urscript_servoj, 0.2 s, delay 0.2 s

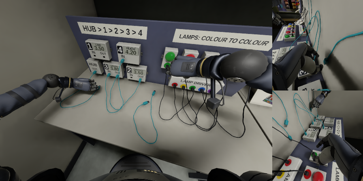R joints 103 70 -82 139 67 -57 -11, 471 -180 1059, 72 -19 -67, 26 97 0, 17, tips 15 24 124, 15 70 126, 6 43 74, -10 40 66, -22 39 60. L joints 60 70 -70 93 132 -46 -129, 573 293 866, 71 -24 -67, 32 95 0, 18, tips 15 -24 124, 15 -70 126, 7 -44 74, -10 -41 66, -21 -39 60. Torso joints 611. Base. Head 0 48. Camera 129 0 1321, 67 0 -74, 0 -100 0
servoj([1.7971, 1.2209, -1.4338, 2.4334, 1.1696, -0.9974, -0.1966]) # right
rq_move(209) # right
set_thumb([0.015, 0.024, 0.124]) # right
set_index([0.015, 0.070, 0.126]) # right
set_middle([0.006, 0.043, 0.074]) # right
set_ring([-0.010, 0.040, 0.066]) # right
set_little([-0.022, 0.039, 0.060]) # right
servoj([1.0466, 1.2233, -1.2206, 1.6183, 2.3024, -0.8034, -2.2560]) # left
rq_move(208) # left
set_thumb([0.015, -0.024, 0.124]) # left
set_index([0.015, -0.070, 0.126]) # left
set_middle([0.007, -0.044, 0.074]) # left
set_ring([-0.010, -0.041, 0.066]) # left
set_little([-0.021, -0.039, 0.060]) # left
set_torso([0.611])
set_base([0.000, 0.000, 0.0000])
set_head([0.0008, 0.8381])

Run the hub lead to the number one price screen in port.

servoj([1.7977, 1.2213, -1.4334, 2.4345, 1.1699, -0.9979, -0.1960]) # right
rq_move(208) # right
set_ring([-0.010, 0.041, 0.066]) # right
set_little([-0.021, 0.039, 0.060]) # right
servoj([1.0210, 1.1803, -1.2177, 1.5673, 2.3016, -0.7982, -2.2896]) # left
rq_move(212) # left
set_thumb([0.015, -0.026, 0.124]) # left
set_index([0.015, -0.067, 0.125]) # left
set_little([-0.021, -0.039, 0.059]) # left
set_base([0.000, 0.000, 0.0005])
